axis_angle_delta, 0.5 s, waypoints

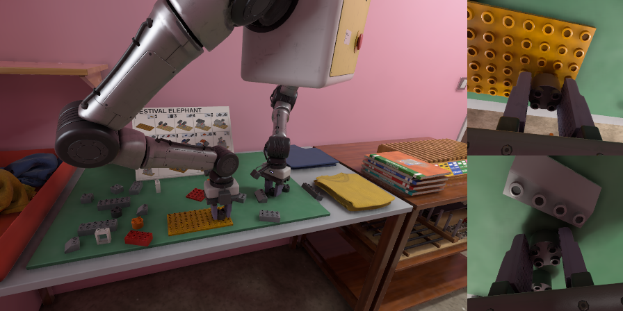R 100 -145 31, 0 0 -100, 99 -15 0, 30. L 164 98 45, 0 0 -100, -62 -78 0, 30. Base. Camera -194 586 486, 51 -77 -38, -83 -56 4

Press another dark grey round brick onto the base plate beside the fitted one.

right position: 0.0 0.0 0.0; gripper: 0.0
left position: 0.0 0.0 -1.4; gripper: 0.0
base: 0.0 0.0 0.0
